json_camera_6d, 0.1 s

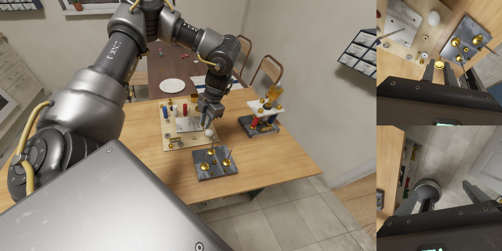R 578 207 307, 0 67 74, 76 48 -44, 110. L 68 -8 609, -15 72 68, 48 65 -58, 23. Base. Head 41 48. Camera 631, 0 -67 -74
{"right": {"position": [0.578, 0.207, 0.307], "rotation": [0.652, -0.561, 0.510, 0.758, 0.483, -0.439], "gripper": 0.110}, "left": {"position": [0.068, -0.008, 0.609], "rotation": [0.864, -0.240, 0.443, 0.481, 0.653, -0.585], "gripper": 0.023}, "base": [0.000, 0.000, 0.000], "head": [0.711, 0.834]}

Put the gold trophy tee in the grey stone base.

{"right": {"position": [0.578, 0.207, 0.307], "rotation": [0.652, -0.561, 0.509, 0.758, 0.484, -0.438], "gripper": 0.110}, "left": {"position": [0.100, 0.011, 0.547], "rotation": [0.984, 0.079, 0.157, 0.048, 0.738, -0.673], "gripper": 0.016}, "base": [0.000, 0.000, 0.000], "head": [0.711, 0.834]}
